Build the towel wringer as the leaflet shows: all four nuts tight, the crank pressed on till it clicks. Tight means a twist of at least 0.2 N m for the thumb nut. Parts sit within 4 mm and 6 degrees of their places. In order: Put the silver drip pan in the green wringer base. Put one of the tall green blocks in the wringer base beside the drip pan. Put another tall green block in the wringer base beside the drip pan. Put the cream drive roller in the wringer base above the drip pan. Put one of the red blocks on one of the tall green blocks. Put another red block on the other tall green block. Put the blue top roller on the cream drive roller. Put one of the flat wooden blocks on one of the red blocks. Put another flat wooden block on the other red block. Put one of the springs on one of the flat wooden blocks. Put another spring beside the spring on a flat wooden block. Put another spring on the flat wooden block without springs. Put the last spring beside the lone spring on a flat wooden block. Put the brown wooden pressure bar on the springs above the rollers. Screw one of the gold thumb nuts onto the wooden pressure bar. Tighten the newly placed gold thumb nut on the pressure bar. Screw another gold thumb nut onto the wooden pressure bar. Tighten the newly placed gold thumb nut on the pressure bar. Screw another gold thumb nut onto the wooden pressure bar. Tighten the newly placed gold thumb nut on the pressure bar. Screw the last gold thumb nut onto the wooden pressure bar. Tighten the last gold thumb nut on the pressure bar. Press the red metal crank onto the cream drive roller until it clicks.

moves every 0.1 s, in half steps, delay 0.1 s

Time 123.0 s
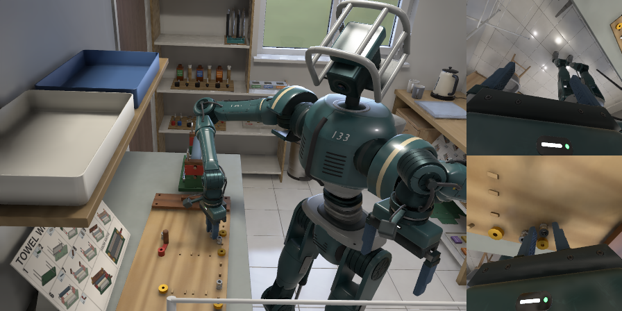C527 R494715516501600501451500587032e484628584 L584628390500600499447500585110e657594394

R500500500500500500468
hold
hold
hold
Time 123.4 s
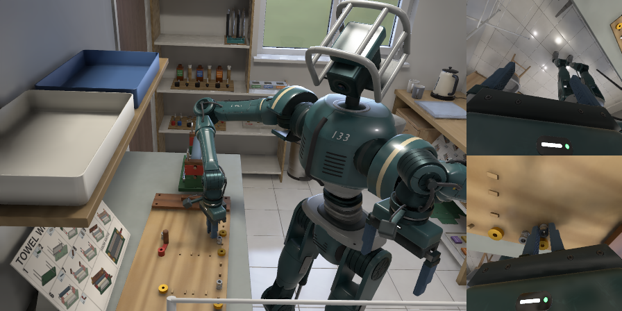C527 R494715516501600501451500587016e484629583 L584628390500600499447500585110e657594394

hold
hold
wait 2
R500480500
R499458502
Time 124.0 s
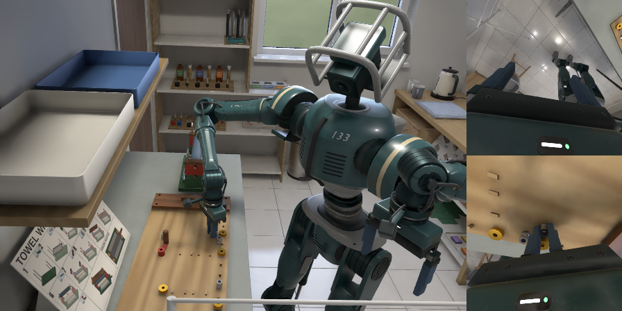C527 R494715516501600501451500587015e484629583 L584629390500600499447500585110e657594394

R497428512500502500500
R495410526500504500500
R491408549500506500500
R487418569500508500500
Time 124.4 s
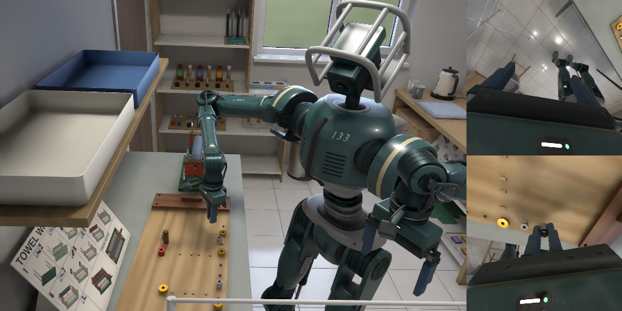C527 R493699520500600500453500588015e486623590 L584629390500600499447500585110e657594394

R485428583501508498500
R483436589503508499500
R483442593502510501500
R482444595502510501500
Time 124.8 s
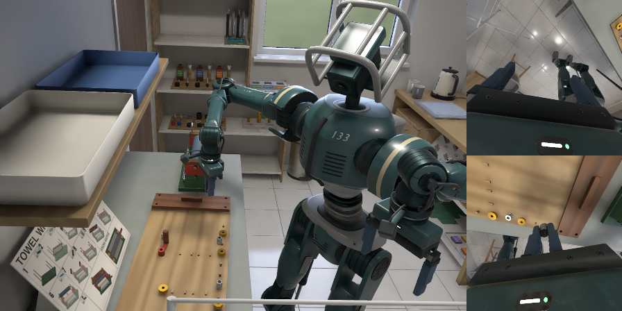C527 R490684537500600500458500591015e499616608 L584629390500600499447500585110e657594394

R481446597503510499500
R481450597503510499500e591500551
R479452596500510500500e591508542
R480454598500510500500e583512535
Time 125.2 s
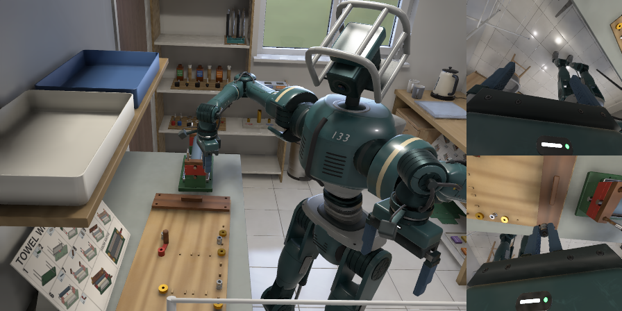C527 R486672558500600501465499594015e518614622 L584629390500600499447500585110e657594394

R480456600503510499500e570512525
R479460602503510499500e562508519
R477464601502510501500e553508513
R478472604502510501500
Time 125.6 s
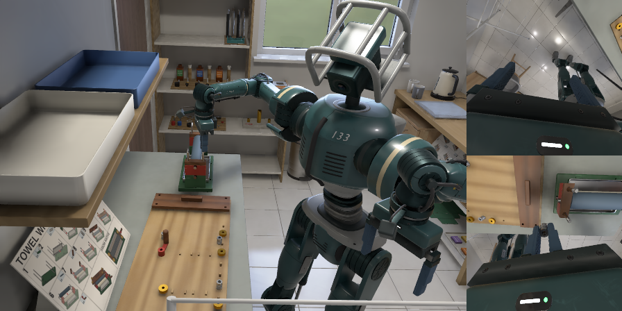C527 R482663579501600501472499596015e535616629 L584629390500600499447500585110e657594394

R477480606500510500500
R476488608500510500500
R474494609501510503500e521500503
R474500609501510503500e513502501
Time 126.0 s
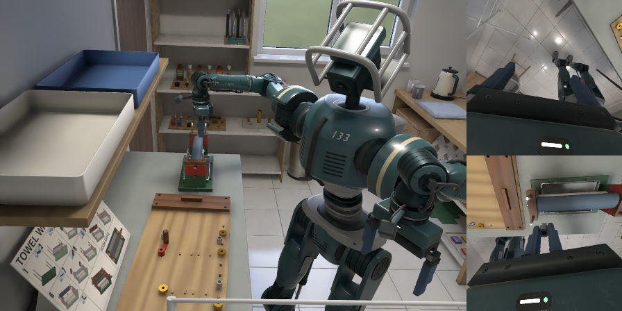C527 R477659602501600500479500598015e544617630 L584629390500600499447500585110e657594394

R474502609502510501500e506500501
R474504609502512501500e498500499
R473508606501512503500e487498499
R471508605501510503500e479498497
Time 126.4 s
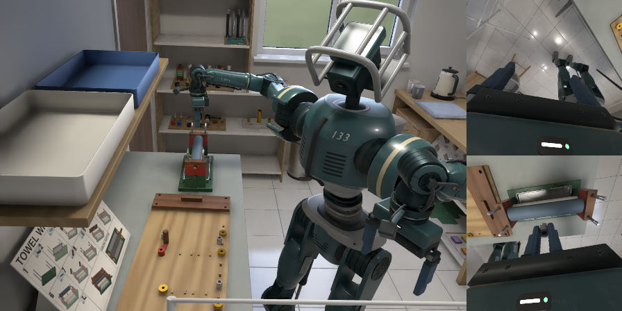C527 R471660625500600500487500599015e545617630 L584628390500600500447500585110e657594394

R470508607502510501500e467492496
R471510605500510500500e459492493
R474510593501508498500e449494491
R476508575503506499500
